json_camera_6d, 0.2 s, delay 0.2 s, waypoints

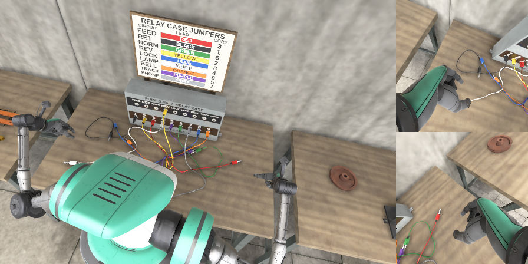R 293 202 1181, -64 -1 77, 77 8 64, 28, tips 15 17 124, 15 76 125, 6 44 74, -10 40 66, -21 39 59. L -597 8 1201, 65 55 52, 34 40 -85, 28, tips 15 -17 124, 15 -76 125, 6 -43 74, -10 -40 66, -22 -39 59. Base. Camera 2055, 11 -59 -80
{"right": {"position": [0.293, 0.202, 1.181], "rotation": [0.070, -0.997, 0.040, 0.768, 0.079, 0.635], "gripper": 0.028, "thumb": [0.015, 0.017, 0.124], "index": [0.015, 0.076, 0.125], "middle": [0.006, 0.044, 0.074], "ring": [-0.010, 0.040, 0.066], "little": [-0.021, 0.039, 0.059]}, "left": {"position": [-0.597, 0.008, 1.201], "rotation": [0.679, -0.731, -0.073, 0.338, 0.400, -0.852], "gripper": 0.028, "thumb": [0.015, -0.017, 0.124], "index": [0.015, -0.076, 0.125], "middle": [0.006, -0.043, 0.074], "ring": [-0.010, -0.040, 0.066], "little": [-0.022, -0.039, 0.059]}, "base": [0.000, 0.000, 0.000]}

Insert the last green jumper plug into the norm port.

{"right": {"position": [0.294, 0.204, 1.181], "rotation": [0.071, -0.997, 0.038, 0.768, 0.079, 0.635], "gripper": 0.027, "thumb": [0.015, 0.018, 0.125], "index": [0.016, 0.076, 0.125], "middle": [0.006, 0.044, 0.074], "ring": [-0.010, 0.040, 0.065], "little": [-0.021, 0.039, 0.059]}, "left": {"position": [-0.596, 0.009, 1.200], "rotation": [0.679, -0.730, -0.075, 0.338, 0.401, -0.851], "gripper": 0.027, "thumb": [0.015, -0.017, 0.124], "index": [0.015, -0.076, 0.125], "middle": [0.006, -0.044, 0.074], "ring": [-0.010, -0.040, 0.065], "little": [-0.022, -0.039, 0.060]}, "base": [-0.018, 0.056, 0.156]}
